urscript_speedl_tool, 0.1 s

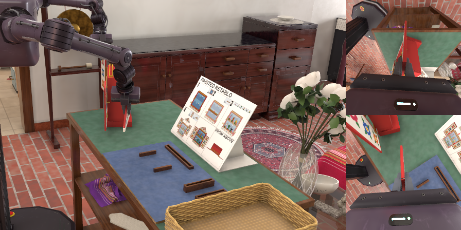R -161 645 1642, 1 91 42, 100 -1 -2, 7. L -339 561 2173, 15 91 -39, 93 0 37, 7. Base. Camera 825, 2 37 93, 100 -4 0

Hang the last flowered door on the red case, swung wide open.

speedl(in_tool([0.000, 0.000, 0.000, 0.00, 0.00, 0.00]), a=5) # right
rq_move(255) # right
speedl(in_tool([0.018, 0.001, 0.035, 0.00, 0.00, 0.00]), a=5) # left
rq_move(255) # left
set_base([0.000, 0.000, 0.00])
